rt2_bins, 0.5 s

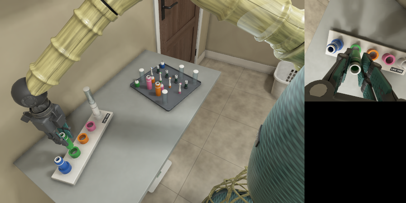R 802 192 146, 0 0 -100, 19 -98 0, 24. Base. Camera 291 367 724, 37 -59 -72, -88 -46 -7

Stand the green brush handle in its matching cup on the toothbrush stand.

0 128 128 117 128 128 128 254 128 128 128
